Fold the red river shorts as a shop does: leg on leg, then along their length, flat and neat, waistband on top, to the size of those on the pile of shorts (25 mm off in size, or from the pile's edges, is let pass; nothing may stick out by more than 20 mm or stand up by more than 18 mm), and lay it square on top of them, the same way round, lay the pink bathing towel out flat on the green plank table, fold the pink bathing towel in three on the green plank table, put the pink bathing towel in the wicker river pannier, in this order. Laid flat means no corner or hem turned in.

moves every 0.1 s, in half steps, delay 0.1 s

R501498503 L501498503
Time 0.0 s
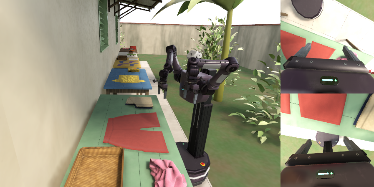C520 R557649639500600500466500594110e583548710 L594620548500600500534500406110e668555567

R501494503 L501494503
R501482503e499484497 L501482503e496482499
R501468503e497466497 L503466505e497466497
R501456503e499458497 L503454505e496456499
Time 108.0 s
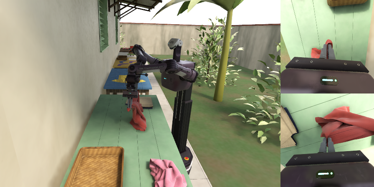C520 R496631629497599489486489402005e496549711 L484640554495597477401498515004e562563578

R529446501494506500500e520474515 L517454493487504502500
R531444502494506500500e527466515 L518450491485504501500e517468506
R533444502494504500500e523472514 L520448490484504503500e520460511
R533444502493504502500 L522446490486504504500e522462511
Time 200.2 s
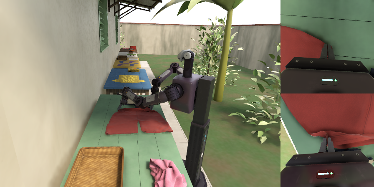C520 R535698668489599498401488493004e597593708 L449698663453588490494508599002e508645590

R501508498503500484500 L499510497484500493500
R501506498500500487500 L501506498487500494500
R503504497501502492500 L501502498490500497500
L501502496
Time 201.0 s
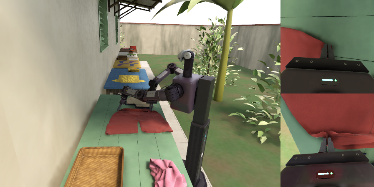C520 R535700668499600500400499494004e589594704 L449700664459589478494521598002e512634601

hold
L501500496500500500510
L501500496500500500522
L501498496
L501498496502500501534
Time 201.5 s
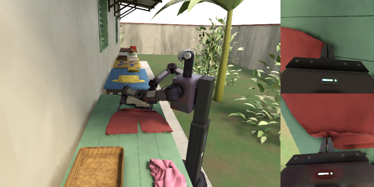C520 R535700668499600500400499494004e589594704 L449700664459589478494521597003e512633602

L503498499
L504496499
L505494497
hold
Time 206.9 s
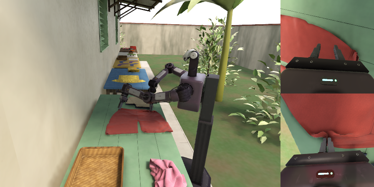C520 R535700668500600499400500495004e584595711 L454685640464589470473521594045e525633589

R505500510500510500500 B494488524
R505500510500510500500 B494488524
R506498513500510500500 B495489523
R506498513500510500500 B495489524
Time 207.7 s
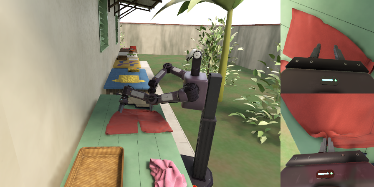C520 R535700668500600500400500495004e580596716 L457685622469589465460521589045e535633583

R507498511501510498500e502496501 B495488524
R505498510501510498500 B495489523
R505500512500510500500 B495489523
R507500511500508500500 B495489523
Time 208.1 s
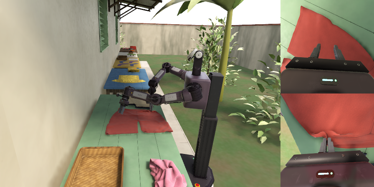C520 R535700668501600500400501495004e577595718 L460685614472589463453521586045e541633580

R507498511500508500500 B495489523
R505498510502510501500 B494489522
R506498508502508501500 B495490521
R506498508500508500500 B495490520
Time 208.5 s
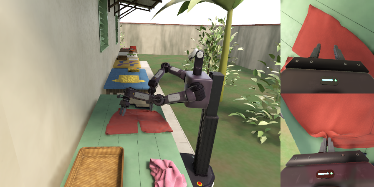C520 R535700668500600500400500495004e574596720 L463685606474589461447521582045e546633578

R506500508500508500500 B495490519
R506500508500508500500 B495491519
R506498508500508500500 B496492518
R504498506500506500500 B496492517
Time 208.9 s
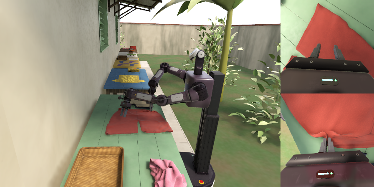C520 R536700668500600500400500495004e572596722 L467685599477589460442521579045e551633576

R504498506500506500500 B496492516
R504498508500506500500 B497492516
R504498508500506500500 B497493515
R504500506500506500500 B497494513
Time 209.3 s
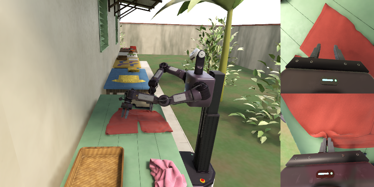C520 R535700668500600500400500495004e570597724 L470685593479589459438521576045e555633575

R505500504500504500500 B497494511
R505498504500504500500 B497495511
R505498504500504500500 B498495510
R503498503 B498496508
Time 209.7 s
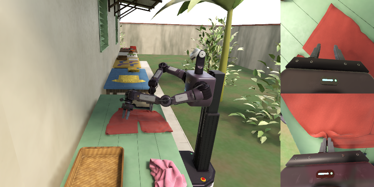C520 R535700668500600499400500495004e569597725 L472685589480589458435521573045e558633574

R501500503501502498500 B498497507
R504500501501504498500 B498497506
R504498499 B499497505
B500498503
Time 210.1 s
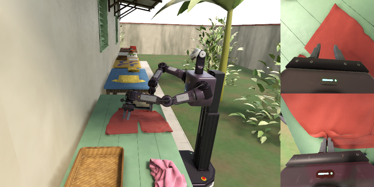C520 R535700668501600500400501495004e567597725 L474685587481589457434521572045e560633574

R502498501 B500499502
hold
hold
hold
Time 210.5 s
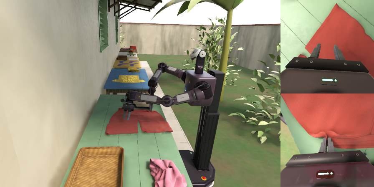C520 R535700668501600500400501494004e567597726 L474685586482589457433521571045e560633574

hold
R503498499
L501494498501500503500
L494484498501498509500
L485472499501494517500
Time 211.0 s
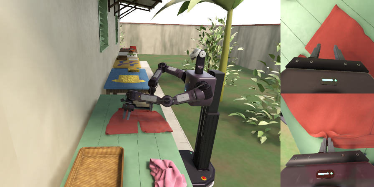C520 R535700668501600500400501494004e567597726 L473684586480588458433519571045e560633574

L476462503501492523500e494488492
L470450507503492530500e493482489
L468438513505492537500e494484485
R503498499 L468432521507492542500e494484481
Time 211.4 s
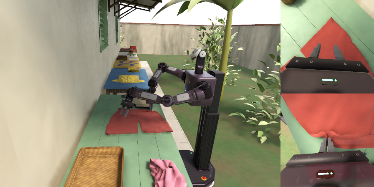C520 R535700668501600500400501494004e567597726 L467675588465583457426504567045e560632572

L469430530508494545500e494484479
L476430541512498546500e494482475
L489438553517502545500e496482473
L500450563522506543500e496480467
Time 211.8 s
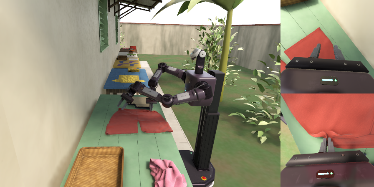C520 R535700668501600500400501494004e567597726 L460660596440570462428473564045e559630567

L514464572524510535500e494478467
L531482573527512528500e496476467
L547500568531516521500e501470458
L564518557532518511500e502466448
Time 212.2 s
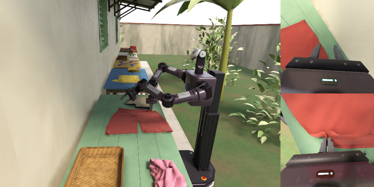C520 R535700668501600500400501494004e567597726 L464654613420557480444443561045e558626559

L576534537532516498500e503454446
L589544512530514487500e507444439
L598552484527508475500e515442435
L609560458524500464500e519436435
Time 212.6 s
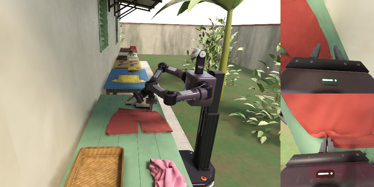C520 R535700668501600500400501494004e567597726 L482662619422562503448432552045e559616546

L620562436521492456500e527434435
L629560420517484453500e533438437
L636558412512478451500e538444443
L639552411508474450500e541452446
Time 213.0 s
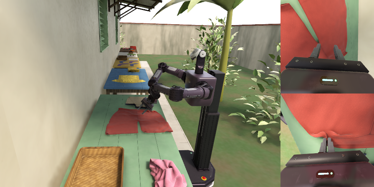C520 R535700668501600500400501494004e567597726 L509677604445583508424446537045e566602531

L640542413507470452500e544460449
L637532423505468453500e541466459
L629522435501468458500e536472466
L614514447499472464500e533478471
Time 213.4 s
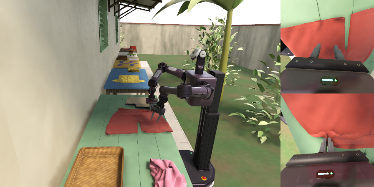C520 R535700668501600500400501494004e567597726 L540686586476597503404476515045e576593519

L598508456500476468500e528486480
L578504469497480476500e518492483
L555502480497486482500e509496490
L531500489499492489500e508492496
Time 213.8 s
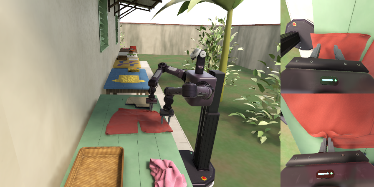C520 R535700668501600500400501494004e567597726 L561688577497600500400497497045e582589513

L512498495e504494499
Le499498502
hold
hold
hold
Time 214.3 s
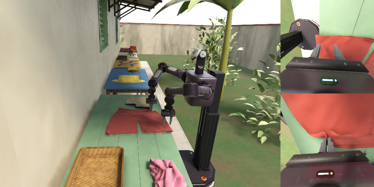C520 R535700668501600500400501494004e567597726 L563688576500600500400500495045e584588513

hold
hold
L499500502
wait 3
L504504499500500500497
L506508500
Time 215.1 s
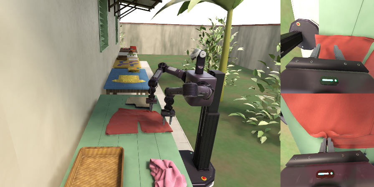C520 R535700668501600500400501494004e567597726 L563688577500600500400500495045e583588513

L510516501
L512522502
L511528499500500500492
L509530499
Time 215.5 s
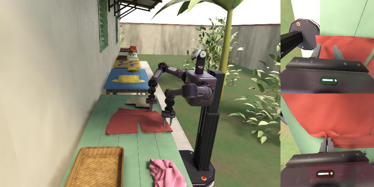C520 R535700668501600500400501494004e567597726 L564692577500600500400500495042e582590513

L506532500
L502532501
L502530501e492528499
L502526501e495534496
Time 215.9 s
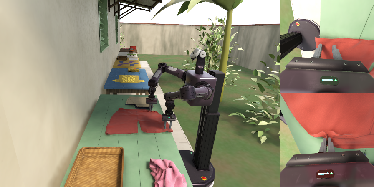C520 R535700668501600500400501494004e567597726 L565699577500600500400500495034e580594514

L502520501e497528497
L503512499e495510503
L503504499e497502501
hold
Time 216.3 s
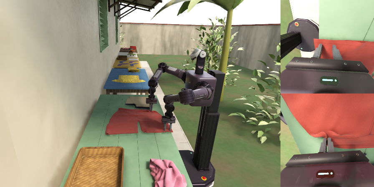C520 R535700668501600500400501494004e567597726 L565704577500600500400500495034e579599514

hold
hold
L502502501500500500493
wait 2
L503502499501500498504
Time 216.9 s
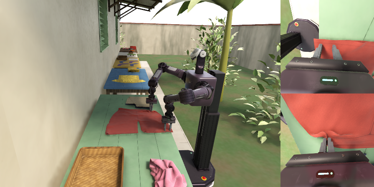C520 R535700668501600500400501494004e567597726 L565704577500600500400500495034e579599514

hold
L502502501500500500500
L502502501500500500493
hold
L500502500500500500490
hold
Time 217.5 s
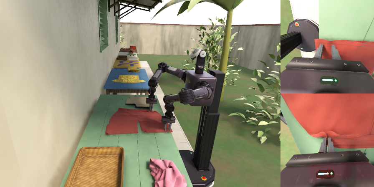C520 R535700668501600500400501494004e567597726 L565704577501600500400500495028e579599514

L498502499
L498502499500500500490
hold
L501502498500500500497
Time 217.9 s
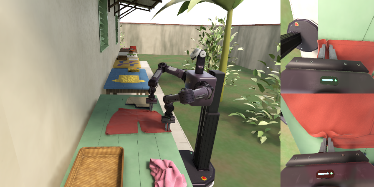C520 R535700668501600500400501494004e567597726 L565704577500600500400500495009e579599514

hold
L500502500
L498502499
hold
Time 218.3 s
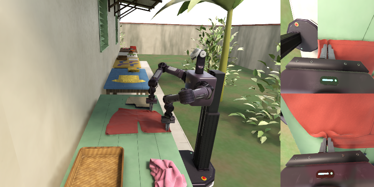C520 R535700668501600500400501494004e567597726 L564704577500600500400500495003e579599514

L498502499
hold
hold
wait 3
R502496501 L500496500
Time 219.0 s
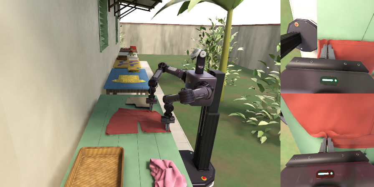C520 R535700668501600500400501494004e567597725 L564704577501600500400501495003e579599514

R503494499 L500486500
R503492499 L500474500
R503488499 L500462500
R503486499 L496456501
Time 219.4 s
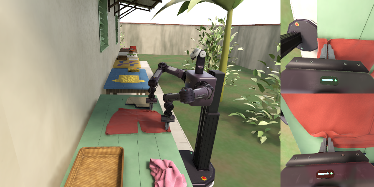C520 R535699668501600500400501494004e567597726 L563700577500600500400500495003e580598514

R503486499500502500500 L496454501
R502486501 L494454500
R502486501 L492454499
R503486499 L494456500e508474501
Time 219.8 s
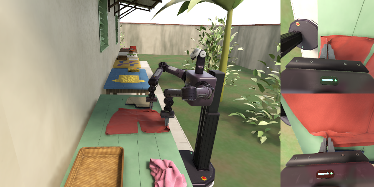C520 R535696668501600500400501495004e568595726 L562690577500600500400500495003e582594512

R503486499501500503500 L494456500501500498500e510470503
R503486499 L492456499e509468505
R501484498 L489454501501500496500e508464509
R500484500 L489456501499500496500e505464510
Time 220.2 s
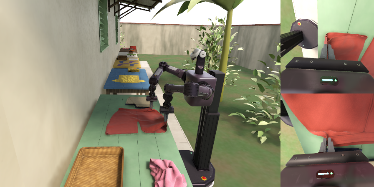C520 R536693667499600500400499495004e568594727 L560680577501600500400501495003e585587512

R502486501 L487456500499500496500e505466512
R503486499 L485456499499500496500e506464515
R501484498 L485456499499500496500e503468516
R501484498 L484458499501500496500e502476513
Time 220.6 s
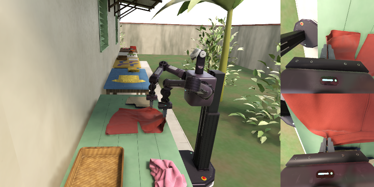C520 R535690667500600500400500495004e569593727 L556670577505600500400505495003e587579515

R500484500 L481458500501500496500e503472516
R502486501 L481462500499500496500e503466522
R502486501 L483466501e502472520
R503488499 L487472500501500498500
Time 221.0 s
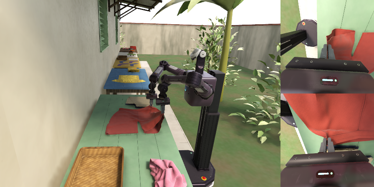C520 R535687667500600500400500495004e569592727 L552662577508600500400508495003e588572518

R503492499 L494482500
L498490499
L501496498
hold
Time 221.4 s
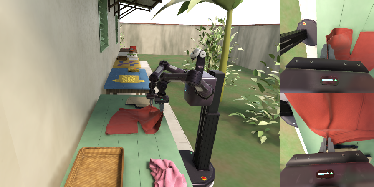C520 R535686667500600500400500495004e570591727 L550658577509600501401509495003e589570519

hold
hold
hold
L503500499
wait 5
